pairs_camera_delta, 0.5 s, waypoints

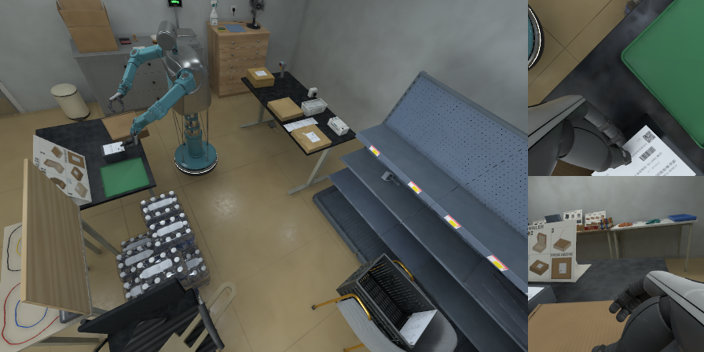R -1173 -529 1719, 19 97 14, -90 23 -36, 46, tips 16 14 125, 21 76 126, 4 74 126. L -1048 -224 1595, -86 49 -16, -11 -48 -87, 0, tips 15 -39 125, 21 -54 126, 4 -53 126. Base. Camera 2104, 16 -60 -78

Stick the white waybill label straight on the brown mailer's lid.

R: position x=-1 y=+0 z=+0 rotation rx=+0.1 ry=+0.0 rz=+0.1 grip=-19 thumb thumb_x=+0 thumb_y=+9 thumb_z=+0 index index_x=+0 index_y=-12 index_z=+0 middle middle_x=+0 middle_y=-12 middle_z=+0 | L: position x=-1 y=+0 z=-1 rotation rx=+0.0 ry=+0.0 rz=+0.0 thumb thumb_x=+5 thumb_y=-41 thumb_z=-24 index index_x=-2 index_y=+24 index_z=-14 middle middle_x=+1 middle_y=+15 middle_z=-9 | base forward=+0 left=+0 turn_left=+0.0
